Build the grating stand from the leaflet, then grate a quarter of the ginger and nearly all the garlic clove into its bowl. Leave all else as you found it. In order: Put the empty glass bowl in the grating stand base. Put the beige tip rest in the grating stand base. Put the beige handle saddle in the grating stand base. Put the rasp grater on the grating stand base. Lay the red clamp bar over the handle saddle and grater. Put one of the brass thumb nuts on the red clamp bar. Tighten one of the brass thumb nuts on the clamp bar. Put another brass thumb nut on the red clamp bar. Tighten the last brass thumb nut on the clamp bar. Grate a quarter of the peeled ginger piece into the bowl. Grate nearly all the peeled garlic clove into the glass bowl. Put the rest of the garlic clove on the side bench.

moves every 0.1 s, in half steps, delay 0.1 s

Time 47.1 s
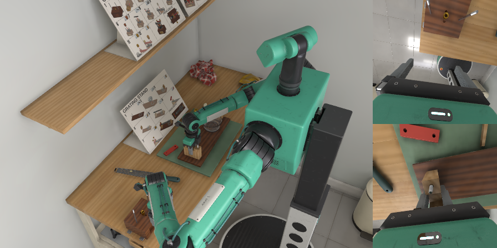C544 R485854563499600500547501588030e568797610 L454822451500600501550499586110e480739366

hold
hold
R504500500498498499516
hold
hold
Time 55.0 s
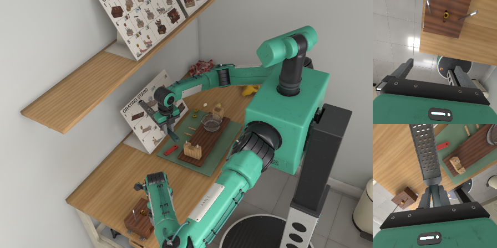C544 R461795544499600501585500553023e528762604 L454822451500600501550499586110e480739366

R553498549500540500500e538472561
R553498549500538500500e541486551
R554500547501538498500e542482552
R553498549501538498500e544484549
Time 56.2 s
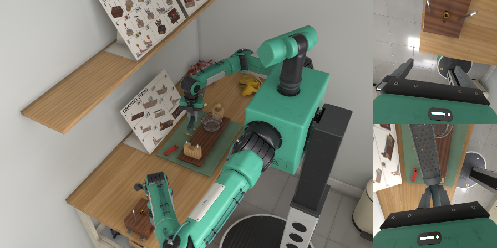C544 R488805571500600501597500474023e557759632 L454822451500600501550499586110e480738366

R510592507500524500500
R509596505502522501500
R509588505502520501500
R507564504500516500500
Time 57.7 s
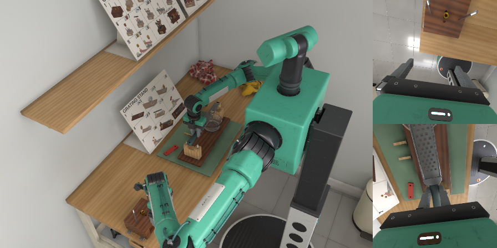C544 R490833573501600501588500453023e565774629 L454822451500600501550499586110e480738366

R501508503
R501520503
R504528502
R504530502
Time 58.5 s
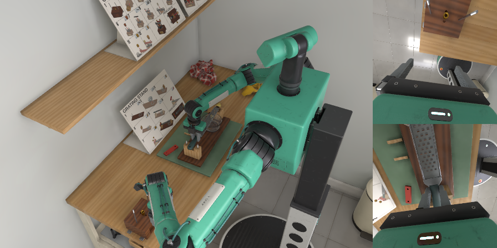C544 R490842573501600501588500453023e566778627 L454822451500600501550499586110e480738366

R502514501
R503516499
R504514500
hold
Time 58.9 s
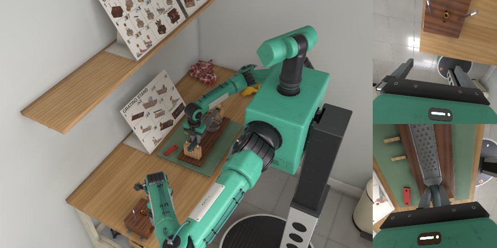C544 R490845573501600501588500453023e566779626 L454822451500600501550499586110e480738366

R502500501
R502498501
hold
R502498501499500502519
hold
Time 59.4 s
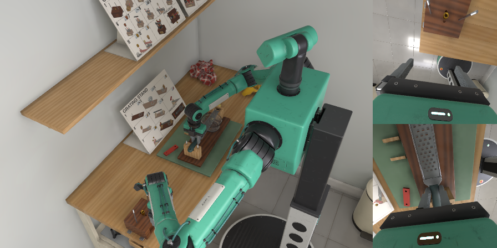C544 R490846573501600501588500453023e566780626 L454822451500600501550499586110e480738366

hold
hold
hold
hold
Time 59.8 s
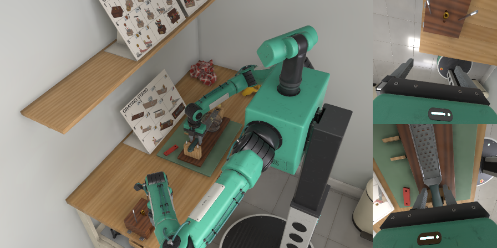C544 R490846573500600501588500453042e566780626 L454822451500600501550499586110e480738366

R504482502
R504462502
R502440501500498500500
R498432499500492500495e484470512
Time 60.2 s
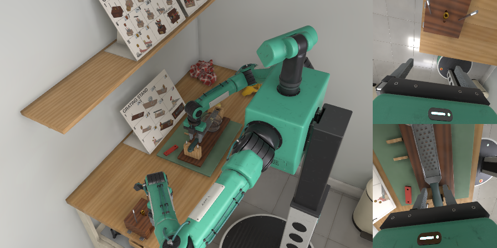C544 R490842573500600501588500453042e566779626 L454822451500600501550499586110e480738366

R488452501500472500500e477468508
R480478503500452500500e472474501
R475496505500442500500e471480498
R473498504498438499500e471480496
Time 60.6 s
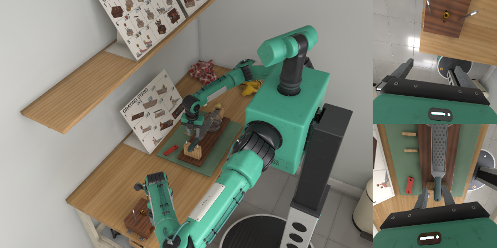C544 R487833573500600501596500471037e563773628 L454822451500600501550499586110e480738366

R471498503498438499500e471480496
R473498504500438500500e472480494
R474498506500438500500e473482495
R473498504500438500500e474482493
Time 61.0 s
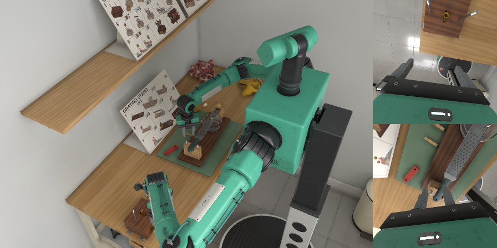C544 R480833574500600501598500521037e557769628 L454822451500600501550499586110e480738366

R473498504500438500500e474482493
R473498504500436500500e475482491
R473498504498438499500e473484490
R473498504498438499500e473482490
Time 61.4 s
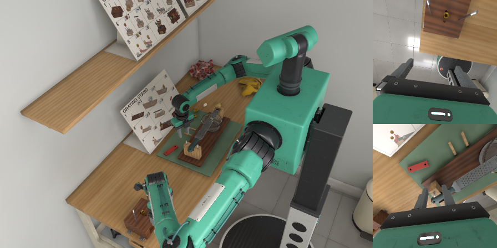C544 R474833575500600502581499558037e552765626 L454822451500600501550499586110e480738366

R472500505499438502500
R473502504500438500500
R476508503500438500500
R476512503500438500500
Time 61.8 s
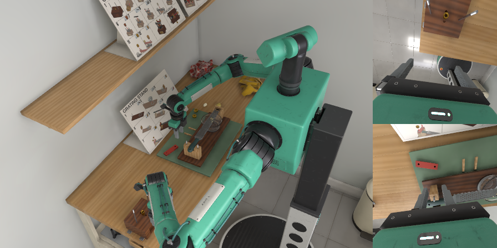C544 R467834576500600501542499591037e547762624 L454822451500600501550499586110e480738366

R478520504500438500500
R479526505500438500500
R480534503500436500500e477500479
R480540503500436500500e478504477
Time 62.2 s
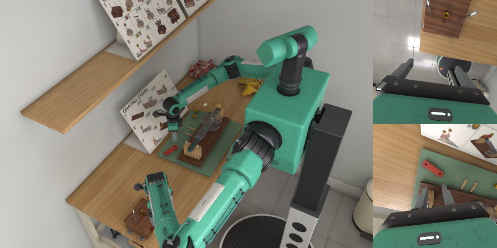C544 R463838576500600501504499600037e543762621 L454822451500600501550499586110e480738366

R480546503500438500500e478510473
R483550502500440500500e482518470
R485548503500440500500e482516470
R486544504500444500500e484516471
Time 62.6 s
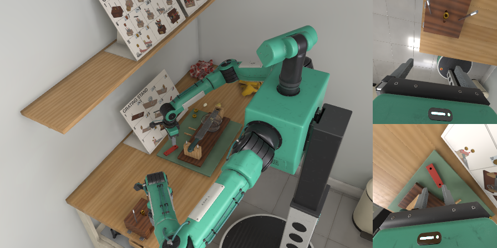C544 R457849577500600501454499589037e538763616 L454822451500600501550499586110e480738366

R489530503499460502500e485512476
R495518502499476502500
R500508500500488500500
R502502501500496500500
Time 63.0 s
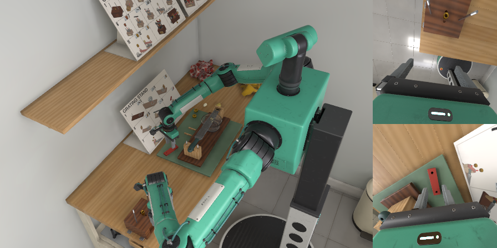C544 R455855577500600500432500574037e536766611 L454822451500600501550499586110e480738366

R502498501
hold
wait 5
R501512498
R499526497
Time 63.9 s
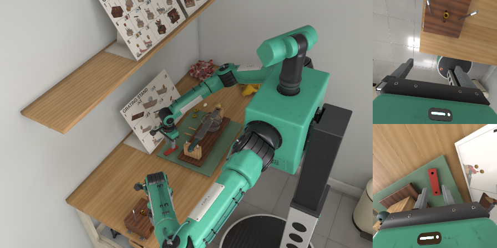C544 R455855577500600500432500573037e536766611 L454822451500600501550499586110e480738366

R499536497
R500536500
R504530502
R504522502
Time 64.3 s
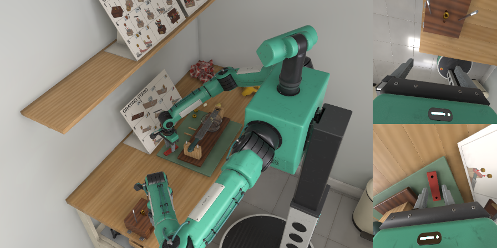C544 R454862576500600500432500573037e535770607 L454822451500600501550499586110e480738366

R502510501
hold
hold
R503498499500500500463
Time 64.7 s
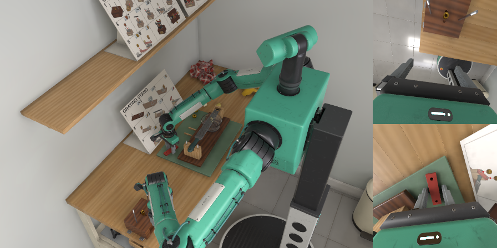C544 R454866577500600500432500573037e535772606 L454822451500600501550499586110e480738366

hold
hold
hold
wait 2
R504476500
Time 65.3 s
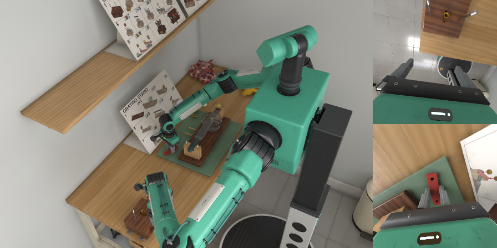C544 R454866577500600500432500573023e535772605 L454822451500600501550499586110e480738366

R506448501500502500500
R515414497499520502500e508456545
R529394493500540500500
R540390490500552500500
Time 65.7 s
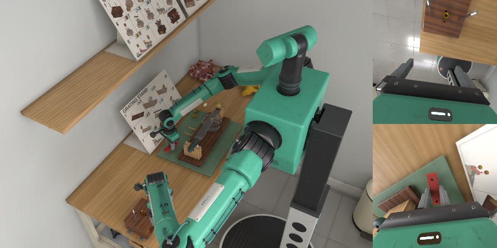C544 R455856576499600500436499577023e536767611 L454822451500600501550499586110e480738366

R546402486498558499500
R556428485498562499500
R561454483500564500500e530490532
R568480480501566498500
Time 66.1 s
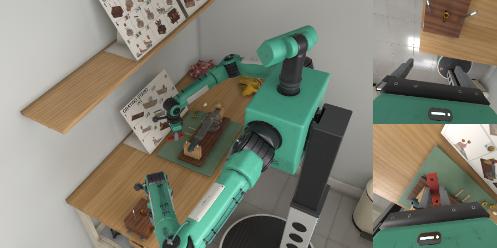C544 R463837574499600500467499594023e543759622 L454822451500600501550499586110e480738366

R570492479498568499500
R573498478498568499500
R569498482500562500500
R556500485500550500500
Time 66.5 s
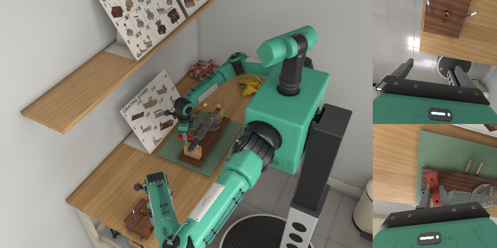C544 R477834570499600500515500599023e551762627 L454822451500600501550499586110e480738366

R538500489500534500500
R521500495500518500500
R508498498
R503498499498502499500
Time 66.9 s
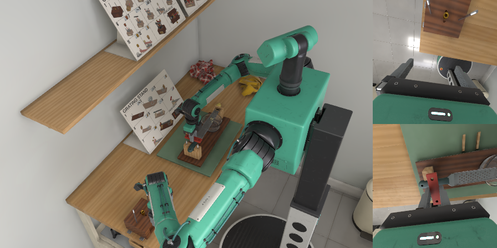C544 R487834567499600501546500589023e556765629 L454822451500600501550499586110e480738366

hold
hold
hold
hold
hold
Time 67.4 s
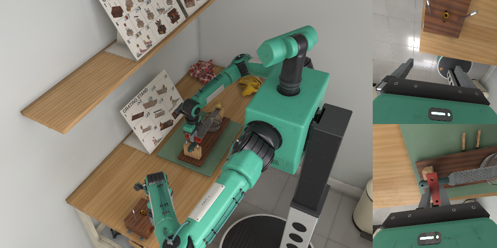C544 R487834567500600500547500588023e556765629 L454822451500600501550499586110e480738366

hold
R500502496e491496495
R495506488
R492506485
R494506486
R498502492
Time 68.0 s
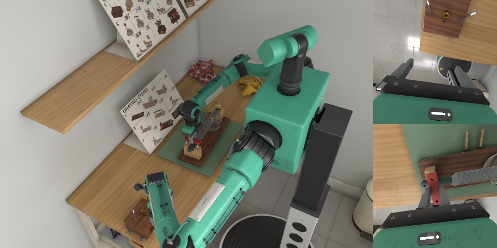C544 R486835565500600500547500588023e554765628 L454822451500600501550499586110e480738366

hold
hold
hold
R502504501
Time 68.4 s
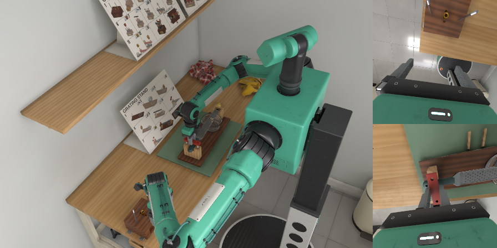C544 R485835563500600500547500588023e553766627 L454822451500600501550499586110e480738366

R502510501
R504512500
R504510500
R504506502
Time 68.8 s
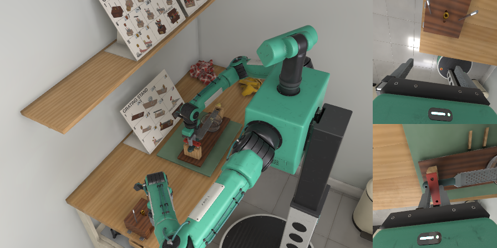C544 R485837563500600500547500588023e553767626 L454822451500600501550499586110e480738366

R502502501
hold
R503498499
hold
R502506501
R502516501
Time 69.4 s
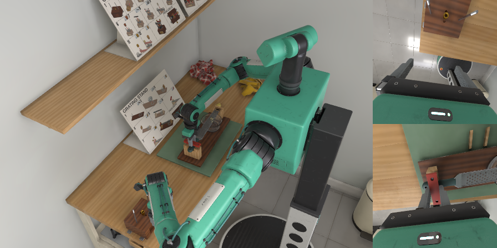C544 R485838563500600500547500588023e553767626 L454822451500600501550499586110e480738366

R504520500
R504518500
R504510502
hold
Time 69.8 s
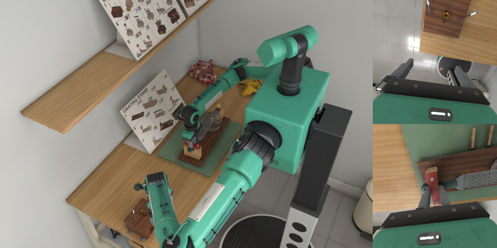C544 R485842563500600500547500588023e554769625 L454822451500600501550499586110e480738366

hold
R502500501502500501511
hold
R503500499500500500500
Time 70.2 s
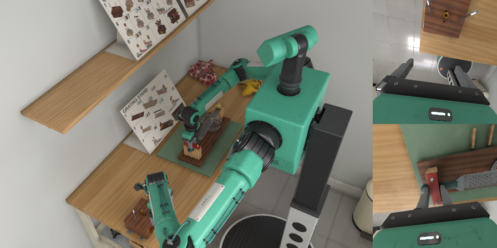C544 R485842564500600500547500588029e554769625 L454822451500600501550499586110e480738366

hold
hold
R504498502
hold
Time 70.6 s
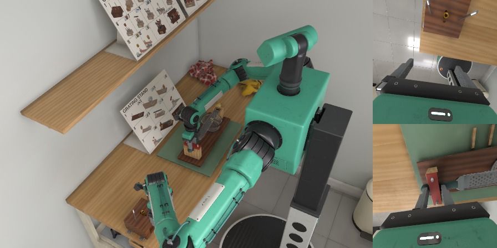C544 R485843563500600500547500588034e554769625 L454822451500600501550499586110e480738366

hold
hold
R502480501
R503460504500498500506
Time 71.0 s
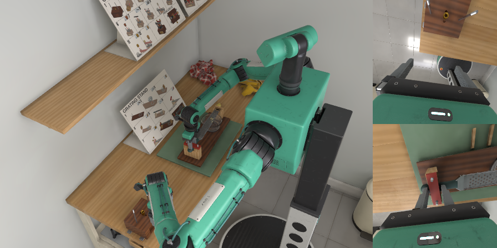C544 R485842564500600500547500588034e554769625 L454822451500600501550499586110e480738366

R503452515500486500500
R504458531500470500500e505462525
R504472552500452500500
R505488566500442500500
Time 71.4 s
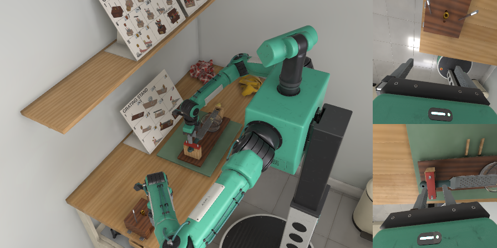C544 R485834568500600501533500595040e554764629 L454822451500600501550499586110e480738366

R507498572498436499500
R507500572498434499500
R507500572500434500500
R507498572500436500500e523468524
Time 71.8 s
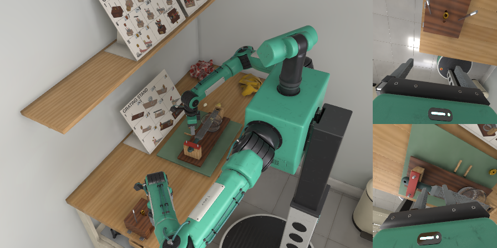C544 R486833581500600500492500600040e560758635 L454822451500600501550499586110e480738366

R505498571500434500500
R505498571500434500500
R507498572500434500500
R507498572499436502500
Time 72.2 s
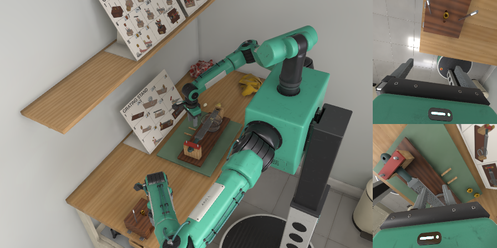C544 R486833596500600500447500585040e566752640 L454822451500600501550499586110e480738366

R507498572499434502500
R508500570500434500500
R506504569500434500500e511484508
R506514569500434500500e512488507
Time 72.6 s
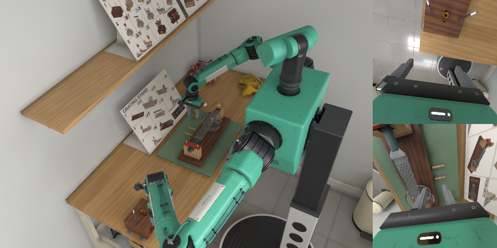C544 R487833613500600500411500546040e571749643 L454822451500600501550499586110e480738366

R505526571502434501500e510500503
R507538567502434501500e503510499
R508552566500434500500e498516495
R506562565500436500500
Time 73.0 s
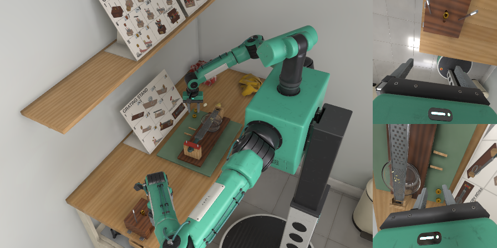C544 R488840628500600500400500499040e573748644 L454822451500600501550499586110e480738366

R505568562499438502500
R504564556501442503500
R505548541502456501500
R505530525502472501500
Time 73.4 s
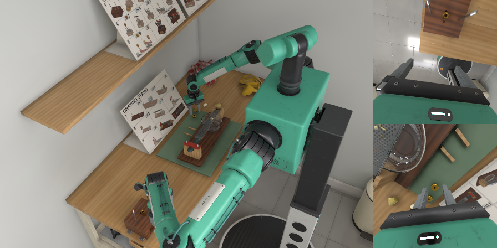C544 R488854640500600500410500457040e572754642 L454822451500600501550499586110e480738366

R503514511502486501500
hold
R502498501500498500500
hold
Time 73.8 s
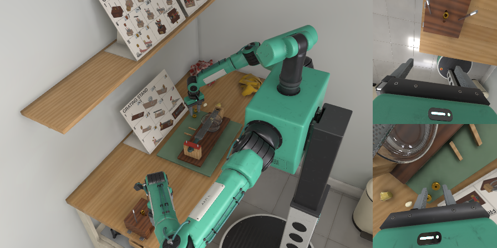C544 R489857642500600500414500449040e571756640 L454822451500600501550499586110e480738366

hold
hold
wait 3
R498512499
R496524500
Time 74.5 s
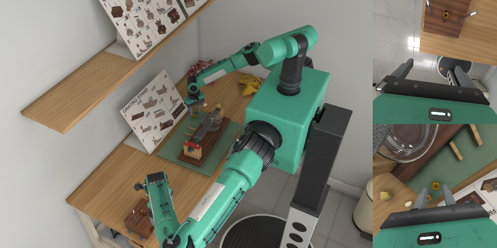C544 R488857643500600500414500449040e571756640 L454822451500600501550499586110e480738366

R496534498
R500536500
R502532501
R502522501
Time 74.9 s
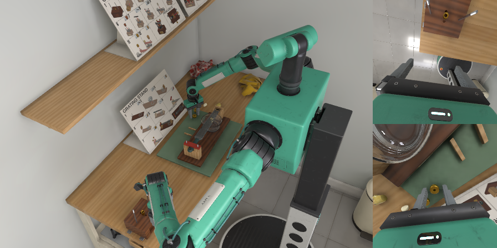C544 R487863643500600500414500449040e568760638 L454822451500600501550499586110e480738366

R501510498
R503506499e488500496
R503506499500500500494
hold
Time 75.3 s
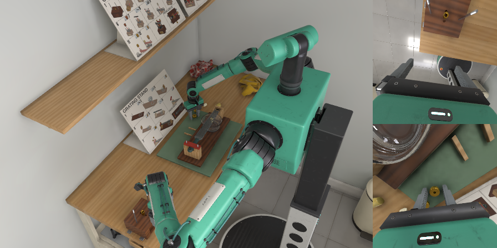C544 R487866643499600500414499449040e567761637 L454822451500600501550499586110e480738366

R504506500500500500494
hold
R504506500501500498494
hold
